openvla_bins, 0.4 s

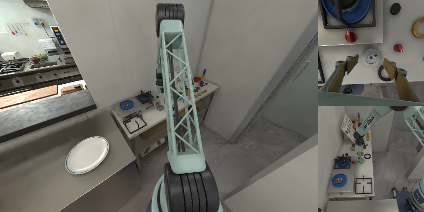R 14 -21 1151, 0 79 62, 89 -27 35, 102. Base. Camera 758, 0 -78 -62

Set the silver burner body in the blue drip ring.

128 140 139 128 128 128 148 128 128 128
